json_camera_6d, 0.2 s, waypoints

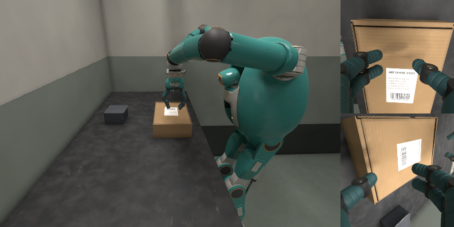R 19 -164 1121, -1 94 -34, 2 -34 -94, 47, tips 0 -37 146, 12 28 147, -12 28 146. L 21 -39 889, 0 91 42, -100 0 -1, 40, tips 0 30 146, 12 -28 147, -12 -28 146. Base. Camera 495, 1 -91 -42
{"right": {"position": [0.019, -0.164, 1.121], "rotation": [1.000, 0.017, 0.016, 0.021, -0.341, -0.940], "gripper": 0.047, "thumb": [0.000, -0.037, 0.146], "index": [0.012, 0.028, 0.147], "middle": [-0.012, 0.028, 0.146]}, "left": {"position": [0.021, -0.039, 0.889], "rotation": [0.005, 0.420, -0.907, -1.000, -0.002, -0.007], "gripper": 0.040, "thumb": [0.000, 0.030, 0.146], "index": [0.012, -0.028, 0.147], "middle": [-0.012, -0.028, 0.146]}, "base": [0.000, 0.000, 0.000]}

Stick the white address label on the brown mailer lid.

{"right": {"position": [0.025, -0.185, 1.130], "rotation": [1.000, 0.015, 0.020, 0.024, -0.346, -0.938], "gripper": 0.041, "thumb": [0.000, -0.030, 0.146], "index": [0.012, 0.028, 0.147], "middle": [-0.012, 0.028, 0.146]}, "left": {"position": [0.037, -0.040, 0.813], "rotation": [0.005, 0.424, -0.906, -1.000, 0.006, -0.002], "gripper": 0.041, "thumb": [0.000, 0.030, 0.146], "index": [0.012, -0.028, 0.147], "middle": [-0.012, -0.028, 0.146]}, "base": [0.000, 0.000, 0.000]}
